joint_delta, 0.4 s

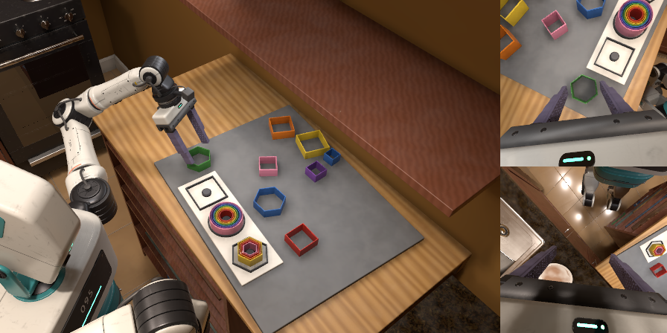R joints 159 9 -138 59 -21 109 -149, 418 -139 1173, 0 0 -100, 0 100 0, 128. L joints 91 128 -55 118 -65 101 -16, 215 516 967, 36 -9 -93, -22 -98 0, 78. Torso joints 211. Base. Camera 553 -322 1911, -14 64 -75, 98 21 0

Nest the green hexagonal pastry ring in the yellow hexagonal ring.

L506511472514489480493500 B500500500
